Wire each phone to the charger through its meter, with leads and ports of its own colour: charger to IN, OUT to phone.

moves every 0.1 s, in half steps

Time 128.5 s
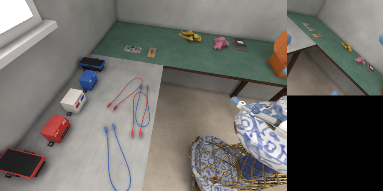C550 R587568317475509596596493526142t500418647i571541647m429541647e654507288

hold
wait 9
R500496500t500506500i495497500m505497500
R500492500t500512500i490494500m510494500
Rt500511500i490494500m510494500
Rt500509499i491495499m509495499
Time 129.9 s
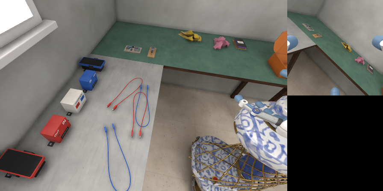C550 R588567317475509596596493526127t500429647i562536647m438536647e654507289

Rt500506500i491495500m509495500
Rt500505500i490495500m510495500
Rt500506500i490494500m510494500
Rt500507500i490494500m510494500
Rt500508500i490494500m510494500
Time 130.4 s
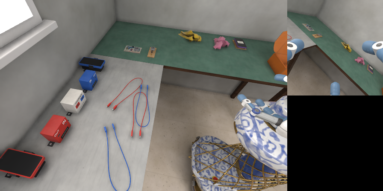C550 R587567317475509596596493526096t500439647i547527647m453527647e654507289

Rt500508500i490494500m510494500
Rt500508500i490494500m510494500
Rt500508500i490494500m510494500
Rt500509500i489494500m511494500
Rt500510500i489494500m511494500e493496508
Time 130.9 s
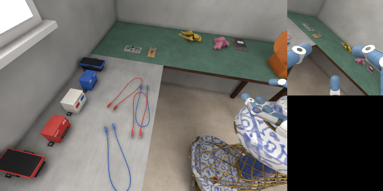C550 R588567317475509596596493526065t500452647i532518647m468518647e654507289

Rt500512500i489494500m511494500
Rt500512500i489494500m511494500
Rt500512500i490494500m510494500
Rt500513500i495497500m505497500
Rt500513500i496498500m504498500
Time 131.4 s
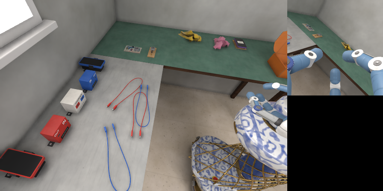C550 R587567317475509596596493526033t500471647i519511647m481511647e653506290

Rt500507500i498499499m502499499
Rt500507497i488493495m512493495
Rt500502500i499499500m501499500 B502500500
Rt500506498i494496497m506496497 B507500500
Rt500515494i486491491m514491491 B515501501
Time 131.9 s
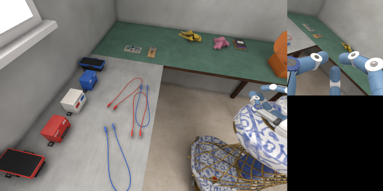C550 R586567318475509596596493526016t500481645i512507645m488507645e652506290

Rt500499501i503502501m497502501 B523502501
Rt500496503i508505504m492505504 B531502502
B537502502
Rt500498501 B542502502
B545503502
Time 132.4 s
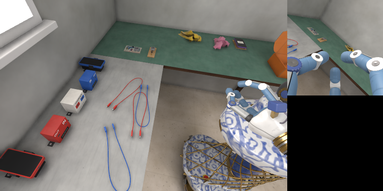C550 R568567320474509596596493526024t500480647i517510647m483510647e636506293

B548503503
B549503503
B549503502
B546503502
B543503502
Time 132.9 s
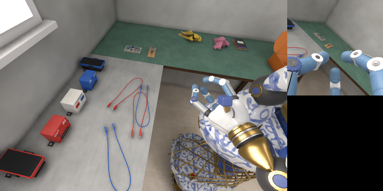C550 R543567322473509596596493527024t500480646i517510647m483510647e611506296

B539502502
B533502502
B526502502
B518501501
B509500500
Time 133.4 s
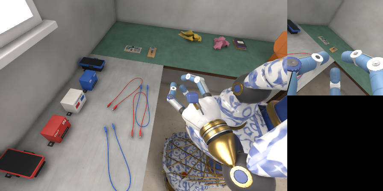C550 R529567324473509596596493528024t500480646i517510647m483510647e596506298

hold
hold
hold
hold
E501500
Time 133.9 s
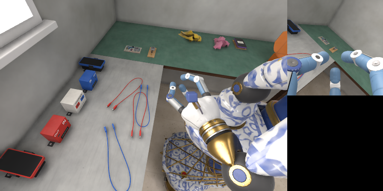C550 R529567324473509596596493528024t500480646i517510647m483510647e595506298

E512500
E526500
E532501
E525501
hold
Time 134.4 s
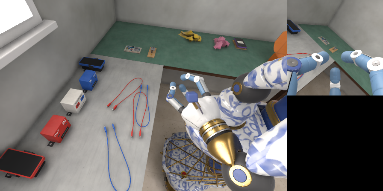C550 R529567324473509596596493528024t500480646i517510647m483510647e595506298

hold
hold
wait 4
R496498501501500502500
R489494505504500505500
R478488511509498508500
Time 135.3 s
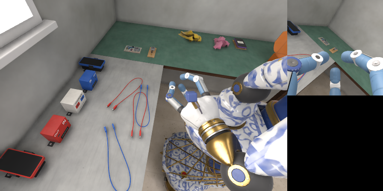C550 R528567324473508596596495528024t500480646i517510647m483510647e595507297

R467482516512496511500e484504494
R458476521515496514500e476504495
R449470525518494518500e472506491
R439466528522492519500e468510489
R434462530525488520500e461512488
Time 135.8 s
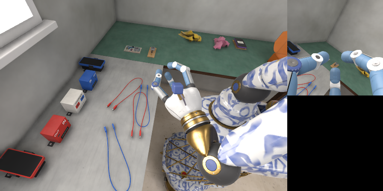C550 R517559330469490595595503531024t500480646i517510647m483510647e588509295

R425460535527486521500e455514488
R419460536531482522500e445516491
R413464538533478520500e438520495
R406470542536474515500e432522501
R401478546536472510500e423524508
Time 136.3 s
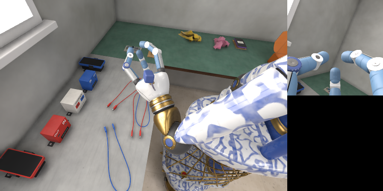C550 R498550338461463584589509545024t500480646i517510647m483510647e574513293

R398490549535468504500e418526518
R396506551530464497500e414526527
R398526559527460492500e409528539
R403548566523458485500e407532554
R410570576516456477500e410534570
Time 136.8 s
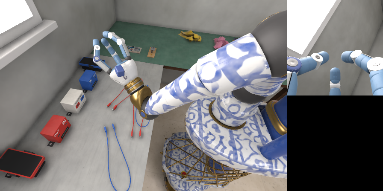C550 R471550350441443557572495569024t500480646i517510647m483510647e551521301

R422588583508454471500e416532583
R438604587499452469500e422532598
R457614588490452467500e432532610
R478620588482452466500e446530620
R501620583471452465500e462528626
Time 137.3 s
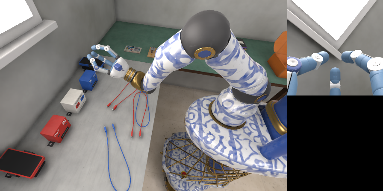C550 R453578373410462523532482593024t500480646i517510647m483510647e531531326

R523622579462452463500e476528632
R540616565458454464500e491526632
R546606543458454464500e504522626
R541588513463450467500e514518613
R530566481473446471500e521512592
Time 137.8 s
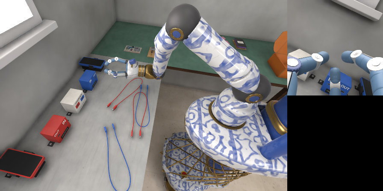C550 R460605385401491495494509599024t500480646i517510647m483510647e529538358

R516546454486440473500e525504572
R504528436501436477500e526496555
R499514434518434482500e524490539
R500508437530434489500e523488529
R502506449538438493500e521488521
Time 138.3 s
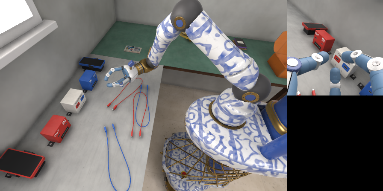C550 R463615369420512442443514581024t500480646i517510647m483510647e535537372

R503504466545444497500e519486515
R504502484548450501500e518484511
R502504501551456504500e515486510
R501504516549460504500e515488510
R499502525547466505500e515490508
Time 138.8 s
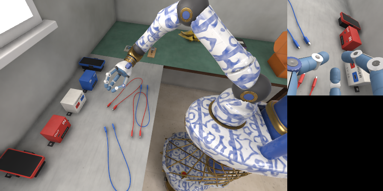C550 R465618365449542425414485549024t500480646i517510647m483510647e540534375

R497502532543472506500e512492507
R496498535540478507500e510492505
R494496537535482506500e509492504
R494494535531486506500e509492502
R494494531524488505500e507494502
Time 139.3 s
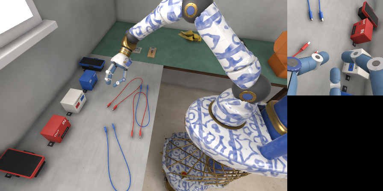C550 R464618375461564434408468523024t500480646i517510647m483510647e542532377

R495496524518492503500e505496503
R496498516513496502500e502498501
R498498507
hold
hold
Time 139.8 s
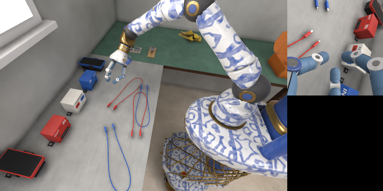C550 R463618379462569439408464516024t500480646i517510647m483510647e543531377

hold
R500512500
R500530500
R500556500
R502574499
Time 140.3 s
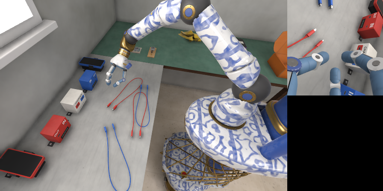C550 R463626378462569439408464516024t500480646i517510647m483510647e542534378

R502580499
R502574499
R500552500
R500532500
R500514500e498510509
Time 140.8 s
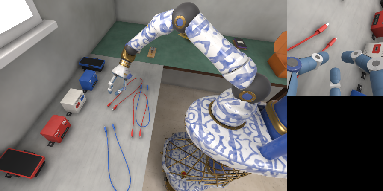C550 R463640378462569439408464516024t500480646i517510647m483510647e537543381

hold
hold
hold
hold
R495504491500498500500
R490510480499496498500
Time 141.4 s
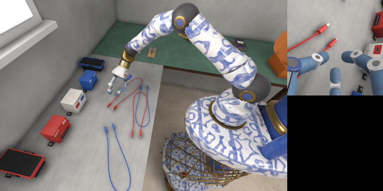C550 R463640378462569439408464516024t500480646i517510647m483510647e537544382

R484518467499494498500
R480524460500494500500
R480530460500496500500
R481532464500496500500
R487532477
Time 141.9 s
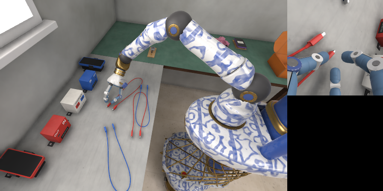C550 R458648368466569437407465511024t500480646i517510647m483510647e532549379

R494528487
R499516496
hold
hold
R501504502
R501508502
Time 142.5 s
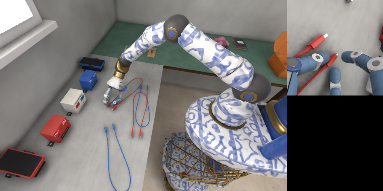C550 R458651367466569437407465512024t500481646i517510647m483511647e531552378

R500500500t500499501
Rt500498501m500499500
hold
Rt500498501
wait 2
R504502505502498501500t500501501i497498500m502499500
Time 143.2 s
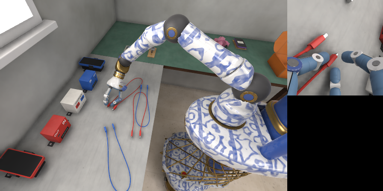C550 R458651367466569437407465511024t500481646i517510647m483510647e531552378

R507506508501498502500t500504501i495497500m505497500
R507508508495500504500t500505500
R504510505490502507500t500505500i495497499m505497499
R501512504488500508500t500505500i495497499m505497499
R501512504486500508500i495497500m504497500
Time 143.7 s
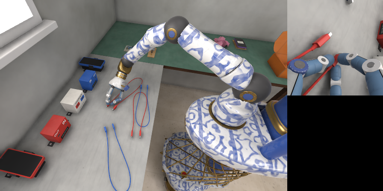C550 R459652368463563432409461513007t500490646i511506646m490508646e532555382

R499510502486500508500t500498501m499499500
R499510502487500506500i496498500
R498508501493500504500i495497500
Rt500500501i498499498m501497499
Rt500504499i493496496m506494497
